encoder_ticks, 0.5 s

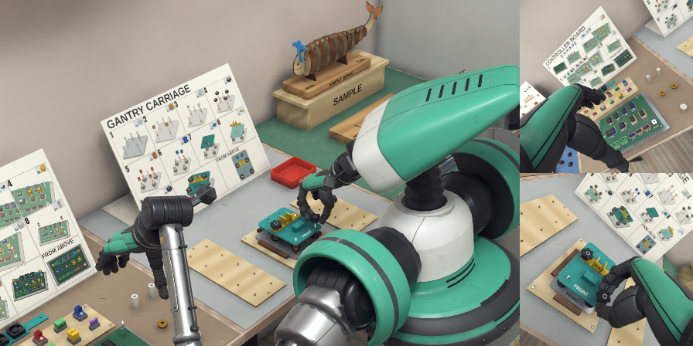R joints 120 69 -121 138 52 -63 73, 430 -178 921, 0 -1 -100, 99 10 0, 19, tips 15 31 124, 24 64 125, 6 65 124, -10 43 56, -22 42 51. L joints -12 73 61 131 85 -98 25, 363 380 1115, 0 0 -100, -100 0 0, 96, tips 15 12 123, 21 -106 124, 4 -106 125, -13 -107 122, -28 -104 102. Torso joints 236. Base. Camera -592 1088 2065, 58 -61 -53, -73 -68 -1
3410,2834,677,3613,2635,1330,2883,19,15,31,124,24,64,125,6,65,124,-10,43,56,-22,42,51,1908,2876,2745,3534,3014,930,2337,96,15,12,123,21,-106,124,4,-106,125,-13,-107,122,-28,-104,102,236,0,0,2048

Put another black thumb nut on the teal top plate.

3392,2828,672,3611,2611,1331,2904,4,16,42,120,23,58,123,6,59,122,-10,43,56,-22,42,51,1908,2876,2745,3534,3014,930,2337,96,15,12,123,21,-106,124,4,-106,125,-13,-107,122,-28,-104,102,236,0,0,2048
